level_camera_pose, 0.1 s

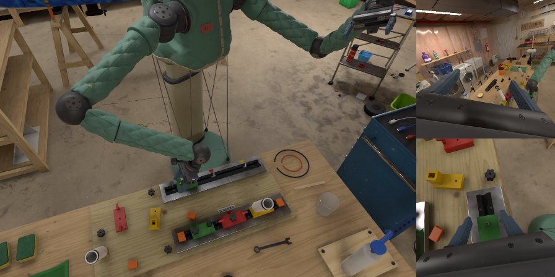R -143 1057 619, -49 85 -20, -36 0 93, 63. L 512 443 822, -53 7 -84, -75 42 51, 110. Base. Camera 1124, -1 76 64, 100 1 0
R464764405451585480464500593063 L628611456447507416425542551110 B500500500

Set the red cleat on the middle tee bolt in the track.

R458761401454585474452500588063
